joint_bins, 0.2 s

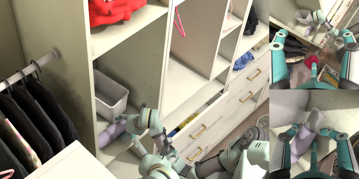R joints 32 -7 29 110 115 126 -49, 552 -381 11, 47 -27 -84, -69 48 -54, 57, tips 0 -55 154, 24 13 146, -23 12 146. L joints 156 26 -125 120 -37 28 -104, 400 -31 407, 26 -69 -67, -93 -38 3, 142, tips 0 82 147, 71 -41 147, -71 -41 147. Torso joints 416. Camera 324 684 1626, 11 -62 -78, -98 -21 2

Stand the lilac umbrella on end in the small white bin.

127 128 123 133 122 129 123 75 128 128 128 128 128 128 128 128 128 128 128 128 128 128 128 128 255 128 128 128 128 128 128 128 128 128 128
